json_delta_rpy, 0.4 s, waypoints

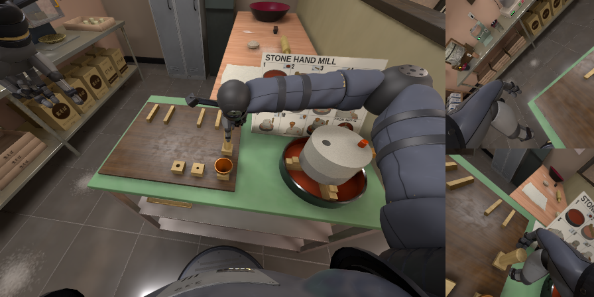R 514 -78 123, -6 1 -100, 96 -26 -6, 46, tips 15 16 125, 23 77 126, 6 77 126, -10 40 66, -21 39 60. L 494 327 302, -10 -18 -98, -35 -92 20, 81, tips 15 1 124, 24 -95 126, 6 -95 125, -10 -40 66, -21 -39 60. Base. Head -7 52. Camera 125 -9 530, 62 -7 -78, -12 -99 0

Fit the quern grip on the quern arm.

{"right": {"position": {"x": 0.5, "y": 2.7, "z": -46.3}, "rotation": {"roll": 0.0, "pitch": -0.1, "yaw": 0.0}, "grip": 0.36, "thumb": {"thumb_x": 0.0, "thumb_y": 7.0, "thumb_z": 0.0}, "index": {"index_x": 0.0, "index_y": -5.0, "index_z": 0.0}, "middle": {"middle_x": 0.0, "middle_y": -6.0, "middle_z": 0.0}, "ring": {"ring_x": -0.1, "ring_y": 0.1, "ring_z": -0.1}, "little": {"little_x": 0.3, "little_y": 0.3, "little_z": 0.1}}, "left": {"position": {"x": -0.1, "y": 0.2, "z": 0.0}, "thumb": {"thumb_x": -0.2, "thumb_y": 0.0, "thumb_z": 0.0}, "index": {"index_x": 0.0, "index_y": -0.2, "index_z": 0.0}, "middle": {"middle_x": 0.0, "middle_y": -0.2, "middle_z": 0.0}, "ring": {"ring_x": 0.0, "ring_y": 0.0, "ring_z": -0.6}, "little": {"little_x": 0.3, "little_y": 0.1, "little_z": 0.1}}}
